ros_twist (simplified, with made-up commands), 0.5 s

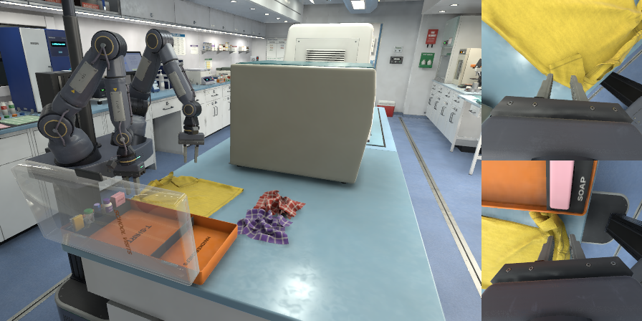R 289 -110 51, 7 0 -100, -98 -16 -7, 30. L 401 142 117, 0 -14 -99, -81 -58 8, 34. Base. Camera 1077 -946 579, -35 87 -34, 93 38 2

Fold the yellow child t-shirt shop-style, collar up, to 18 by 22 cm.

right_twist: {linear: {x: 0.046, y: 0.002, z: 0.105}, angular: {x: -0.04, y: -0.06, z: 0.33}}
right_gripper: {position: 0.033}
left_twist: {linear: {x: 0.089, y: 0.020, z: 0.009}, angular: {x: 0.00, y: -0.10, z: 0.37}}
left_gripper: {position: 0.034}
cmd_vel: {linear: {x: 0.000, y: 0.000}, angular: {z: 0.000}}
